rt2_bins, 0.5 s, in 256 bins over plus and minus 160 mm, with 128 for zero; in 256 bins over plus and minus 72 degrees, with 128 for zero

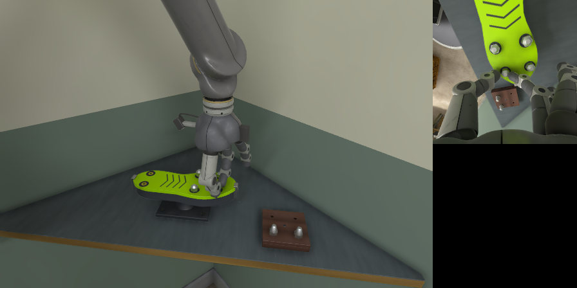R 559 120 104, 0 0 -100, 84 54 0, 16, tips 0 -22 177, 30 109 168, 0 17 178, -30 108 169. Base. Camera 293 -289 461, 48 75 -47, 84 -54 -1

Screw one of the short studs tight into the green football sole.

0 127 128 128 127 128 26 248 128 128 128 128 128 128 128 128 128 128 128 128 128 128 128
